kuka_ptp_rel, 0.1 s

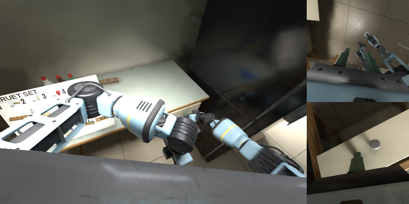R joints 53 25 -60 50 -81 21 -38, 613 -190 710, 58 51 -63, -45 85 27, 0. L joints 89 2 -97 113 73 -89 50, 259 -61 913, -1 0 -100, -88 -47 1, 50. Torso joints 487. Base. Head 5 50. Camera 129 6 1406, 64 6 -77, 9 -100 0

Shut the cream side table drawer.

R: PTP_REL {A1 0.19, A2 -0.44, A3 0.21, A4 -0.68, A5 0.21, A6 0.20, A7 -0.50}
R: GRIP(0.3)
